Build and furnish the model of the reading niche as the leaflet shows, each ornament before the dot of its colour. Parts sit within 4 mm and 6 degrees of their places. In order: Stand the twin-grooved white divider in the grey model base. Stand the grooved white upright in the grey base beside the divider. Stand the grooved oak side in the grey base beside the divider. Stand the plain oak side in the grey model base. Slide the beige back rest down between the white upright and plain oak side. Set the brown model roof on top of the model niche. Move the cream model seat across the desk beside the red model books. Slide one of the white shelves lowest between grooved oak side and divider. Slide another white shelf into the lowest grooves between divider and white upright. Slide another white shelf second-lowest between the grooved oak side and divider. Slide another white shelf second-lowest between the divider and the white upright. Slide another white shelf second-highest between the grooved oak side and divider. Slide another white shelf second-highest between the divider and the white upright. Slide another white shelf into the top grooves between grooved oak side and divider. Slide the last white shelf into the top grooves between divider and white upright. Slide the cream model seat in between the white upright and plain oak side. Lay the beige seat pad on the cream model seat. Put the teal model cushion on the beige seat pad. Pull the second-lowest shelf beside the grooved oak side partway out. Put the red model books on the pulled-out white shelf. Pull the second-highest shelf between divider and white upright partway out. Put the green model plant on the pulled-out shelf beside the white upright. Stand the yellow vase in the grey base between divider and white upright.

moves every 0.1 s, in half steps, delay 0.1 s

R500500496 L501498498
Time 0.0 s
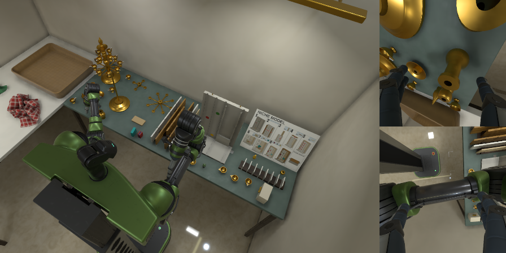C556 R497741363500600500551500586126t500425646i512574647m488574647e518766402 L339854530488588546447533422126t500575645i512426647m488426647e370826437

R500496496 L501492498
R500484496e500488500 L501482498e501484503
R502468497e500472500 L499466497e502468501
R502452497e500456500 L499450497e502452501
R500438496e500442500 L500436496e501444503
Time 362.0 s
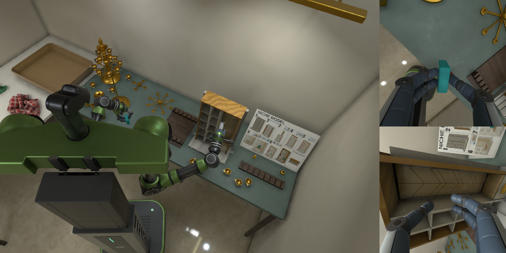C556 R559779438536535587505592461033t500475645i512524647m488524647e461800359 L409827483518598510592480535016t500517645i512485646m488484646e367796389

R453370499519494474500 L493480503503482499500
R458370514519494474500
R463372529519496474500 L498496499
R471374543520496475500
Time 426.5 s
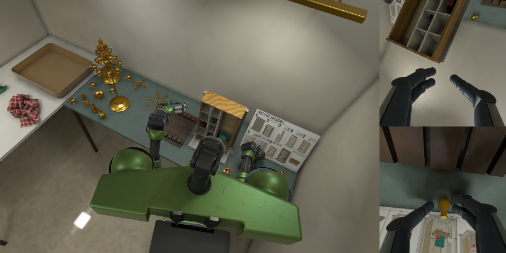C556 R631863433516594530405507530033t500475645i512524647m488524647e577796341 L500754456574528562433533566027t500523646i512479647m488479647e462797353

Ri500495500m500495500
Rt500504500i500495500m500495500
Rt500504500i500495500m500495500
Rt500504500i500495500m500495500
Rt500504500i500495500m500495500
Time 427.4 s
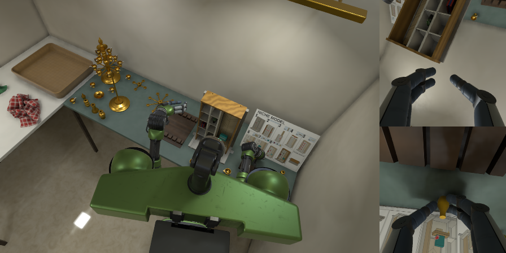C556 R631863433516594530405507530017t500481645i512515647m488516647e577796341 L500754456574528562433533566027t500523646i512479647m488479647e462797353

R498496499t500507498
R498482499
R497464498
R490446496t500504499i500497499m500495499
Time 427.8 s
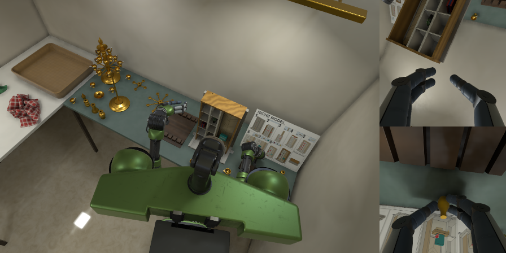C556 R631861433516594530405507530015t500483645i512515646m488516647e577796341 L500754456574528562433533566027t500523646i512479647m488479647e462797353

R476438492
R442448487497502501500
R407468482
R379488479496500502500
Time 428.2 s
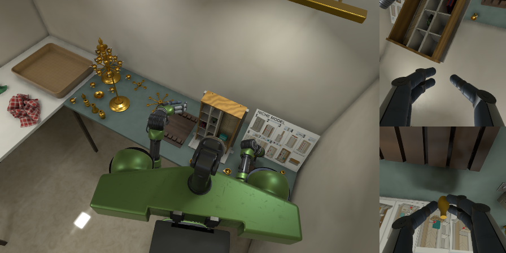C556 R623853432516594529405507530015t500483645i512515646m488516647e574797337 L500754456574528562433533566027t500523646i512479647m488479647e462797353

R369500475
R366500477
R366500477499500502500
R364498483
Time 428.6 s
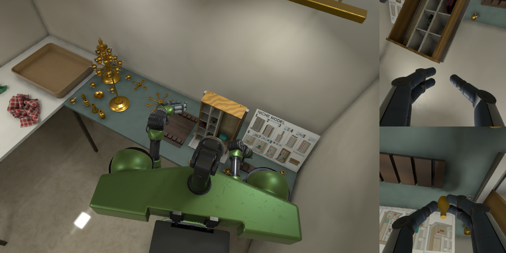C556 R602853428516595528405507530015t500483645i512515646m488516647e569799331 L500754456574527562433533566027t500523646i512479647m488479647e462797353

R364496491
R366496503498498503500
R366496518500498504500
R370498534
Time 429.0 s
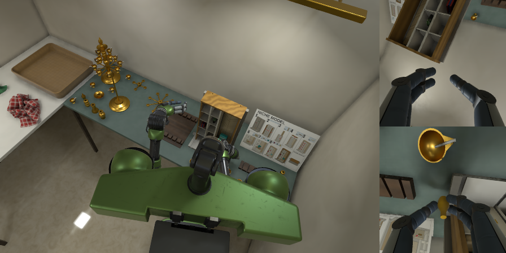C556 R582852427516595528405507530015t500483645i512515646m488516647e566799330 L500754456574527562433533566027t500523646i512479647m488479647e462797353

R373498548
R378496558502500501500
R383494566503500499500
R393496570504500498500
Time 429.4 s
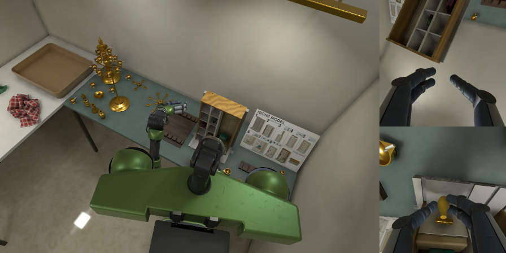C556 R559852437515595528405506529015t500483645i512515646m488516647e558795343 L500754456574528562433533566027t500523646i512479647m488479647e462797353

R407500569
R434508560504500498500
R462516549
R485516531
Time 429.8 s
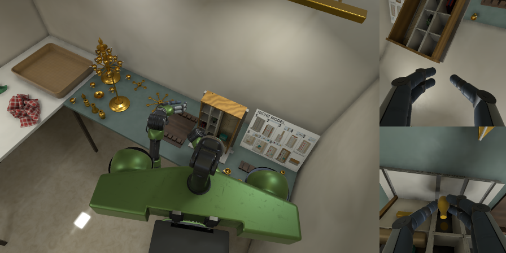C556 R546853447517594530405507530015t500483645i512515646m488516647e550788356 L500754456574527562433533566027t500523646i512479647m488479647e462797353

R498512518
R503506507
hold
hold
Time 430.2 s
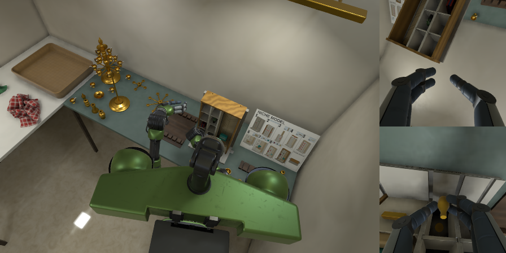C556 R546855450516594530405507530015t500483645i512515646m488516647e550786359 L500754456574527562433533566027t500523646i512479647m488479647e462797353

R501500498
L501498498
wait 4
R505508503498500503500
R510516506496500507500
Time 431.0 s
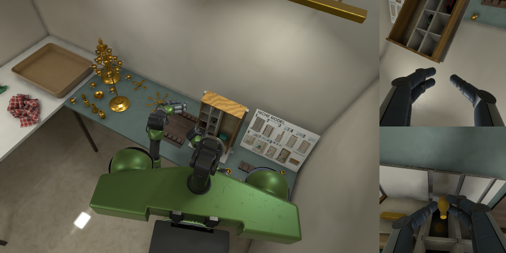C556 R546856450516594530405507530015t500483645i512515646m488516647e550786359 L500754456574527562433533566027t500523646i512479647m488479647e462797353

R510518506
R506514501
R503508499
R501504498
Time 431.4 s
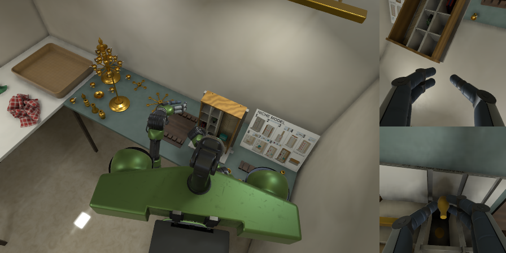C556 R547859451514595528405505529015t500483645i512515646m488516647e550785361 L500754456574527562433533566027t500523646i512479647m488479647e462797353

hold
hold
hold
Rt500503499i500498500m500496498
R500498496t500501500i500499500m500499500
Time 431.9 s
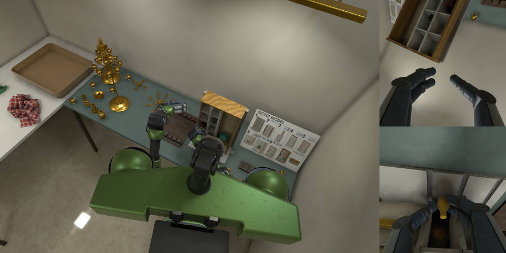C556 R547859451514595528405505530015t500483645i512515646m488515647e550785361 L500754456574527562433533566027t500523646i512479647m488479647e462797353

R499498494t500499500i500501500m500501500
Rt500498500i500502500m500502500
R499498494t500497500i500504500m500504500
R499498494t500496500i500505500m500505500
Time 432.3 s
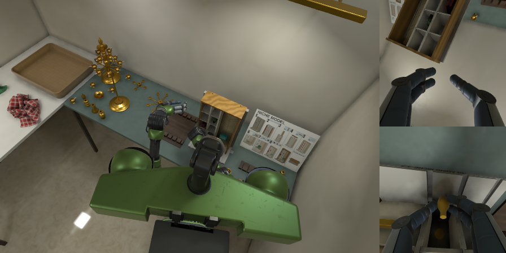C556 R547859451514595528405505529018t500481645i512516646m488517647e550785361 L500754456574527562433533566027t500523646i512479647m488479647e462797353

R499498494t500488500i500513500m500513500
R498498492t500480500i500520500m500520499
R493492481t500474500i500526500m500525499
R483486466t500478500i500523500m500523500
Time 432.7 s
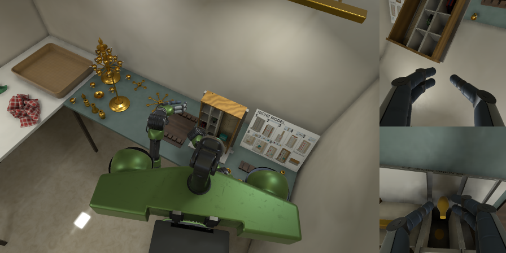C556 R546859450514595528405505530047t500467646i512531647m488531647e550786360 L500754456574527562433533566027t500523646i512479647m488479647e462797353

R474474451501498498500i500516500m500515500
R470468443501492491500
R475470456503480476500
R486478477506468461500
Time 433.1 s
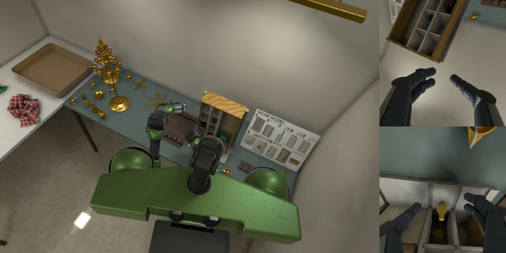C556 R543855443515594529404507527083t500449646i512550647m488549647e550790351 L500754456574527562433533566027t500523646i512479647m488479647e462797353

R496486495507460450500
R500488504508454446500
R500488504509452444500
R500488500509452444500
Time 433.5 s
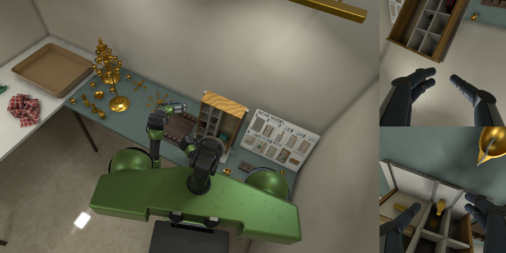C556 R542852442530588537405529509084t500449645i512550647m488550647e548791348 L500754456574527562433533566027t500523646i512479647m488479647e462797353

R501488498509452444500
R501490498509452444500
R502492501509452444500
R502494501509452444500
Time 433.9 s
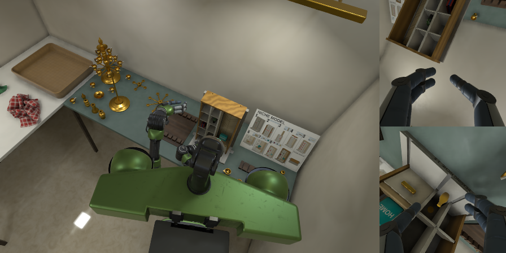C556 R542850443546572553422561485084t500449645i512550647m488550647e548794341 L500754456574527562433533566027t500523646i512479647m488479647e462797353

R503494502510454443500
R503492502509454444500
R503492499510454447500
R503492499507456450500
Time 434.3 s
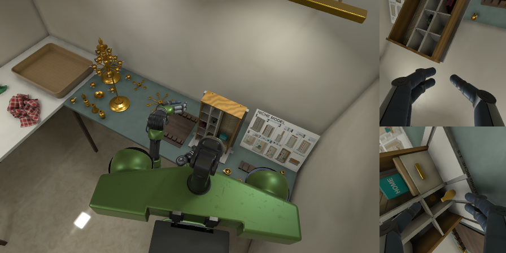C556 R543849444550555567448580472084t500449645i512550647m488550647e550796337 L500754456574527562433533566027t500523646i512479647m488479647e462797353

R505498503508464458500
R508502510506472468500
R509504513504484479500
R508506510
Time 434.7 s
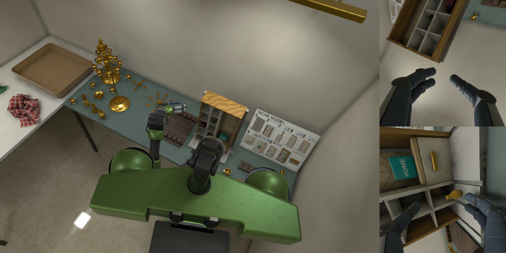C556 R543848445546540579476591467084t500449645i512550647m488550647e554797333 L500753456574527562433533566027t500523646i512479647m488479647e462797353

R504502505500496496500
R503500502
hold
hold
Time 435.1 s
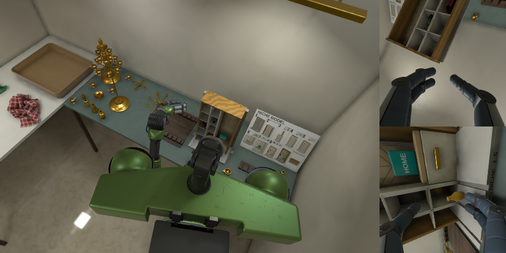C556 R544849447545538581482593467084t500449645i512550647m488550647e554797333 L500754456574527562433533566027t500523646i512479647m488479647e462797353

hold
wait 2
R506502509
R512504519
R516506524
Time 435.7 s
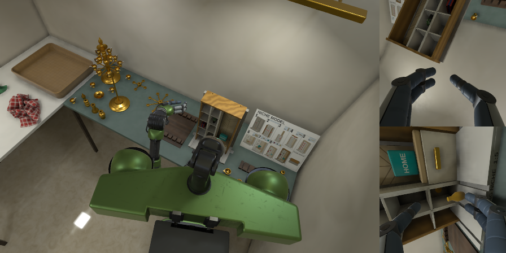C556 R544849447545538581482593467084t500449645i512550647m488550647e554797334 L500754456574527562433533566027t500523646i512479647m488479647e462797353

R515504521
R515502521
R515498521
R514498523
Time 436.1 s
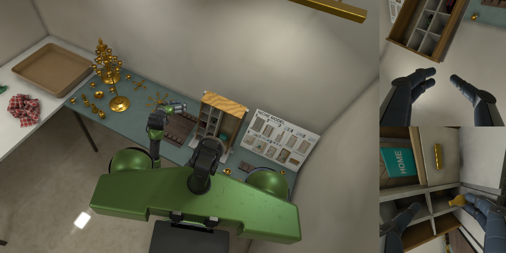C556 R547850452545538581482593467084t500449645i512550647m488550647e553796338 L500754456574527562433533566027t500523646i512479647m488479647e462797353

R514498523
R516498524
R516498524
R516498524
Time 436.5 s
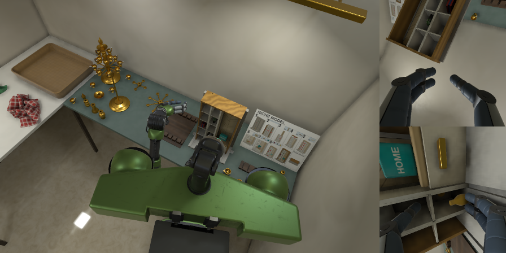C556 R549850456545538581482593467084t500449645i512550647m488550647e552795342 L500754456574527562433533566027t500523646i512479647m488479647e462797353

R514498523502500501500
R510498518
R509498513
hold
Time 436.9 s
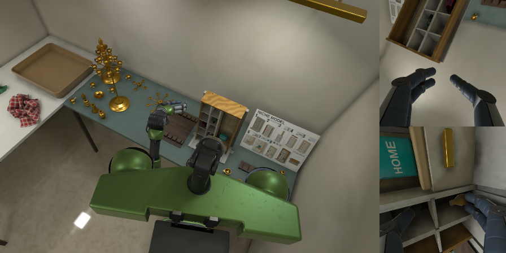C556 R551850460544537581482593467084t500449645i512550647m488550647e552793346 L500754456574527562433533566027t500523646i512479647m488479647e462797353

R503498499
R493498484
R486496470
R477494457
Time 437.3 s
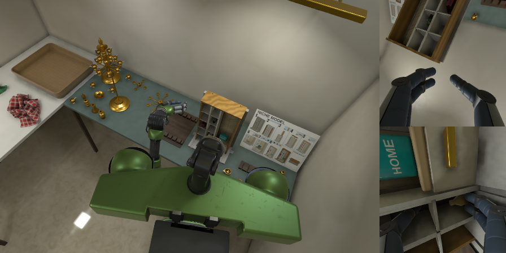C556 R551850459544537581482593467084t500449645i512550647m488550647e552794344 L500754456574527562433533566027t500523646i512479647m488479647e462797353

R474494451
R479494458
R488498474
R494498487
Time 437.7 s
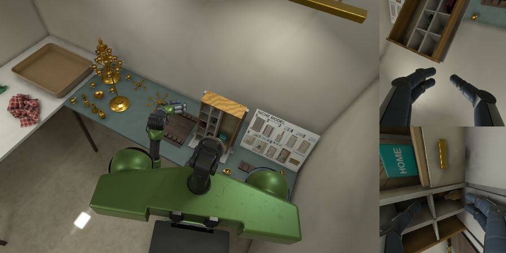C556 R547849452544537581482593468084t500449645i512550647m488550647e553796338 L500754456574527562433533566027t500523646i512479647m488479647e462797353

hold
hold
R499498497
hold
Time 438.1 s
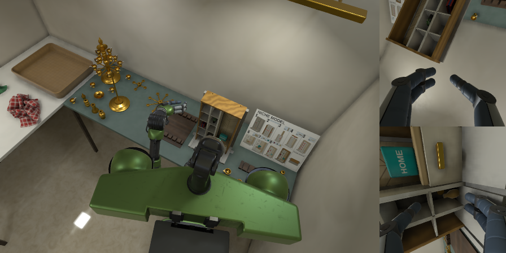C556 R547849451545537581482593468084t500449645i512550647m488550647e553796337 L500754456574527562433533566027t500523646i512479647m488479647e462797353

hold
R492494483
R483490466
R472478447
R466464434
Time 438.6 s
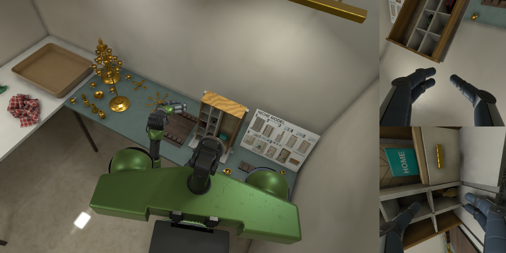C556 R544848447544537581482593467084t500449645i512550647m488550647e554797333 L500754456574527562433533566027t500523646i512479647m488479647e462797353

R459448422
R456438416
R456434416
R458436420
